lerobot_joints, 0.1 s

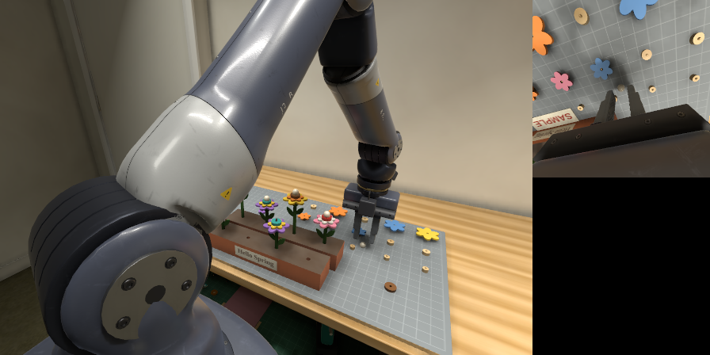R joints 15 53 81 1 46 -15, 538 -127 43, 0 1 -100, -1 -100 -1, 25. Torso joints 542. Base. Camera -31 -192 421, 79 47 -39, 50 -86 -1
{"j1.pos": 15.1, "j2.pos": 53.0, "j3.pos": 80.7, "j4.pos": 0.6, "j5.pos": 46.4, "j6.pos": -15.1, "grip.pos": 22, "t1.pos": 542.4, "forward.pos": 0.0, "left.pos": 0.0, "turn_left.pos": 0.0}

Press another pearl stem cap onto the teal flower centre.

{"j1.pos": 15.0, "j2.pos": 54.9, "j3.pos": 80.5, "j4.pos": 0.6, "j5.pos": 44.7, "j6.pos": -15.1, "grip.pos": 22, "t1.pos": 542.5, "forward.pos": 0.0, "left.pos": 0.0, "turn_left.pos": 0.0}
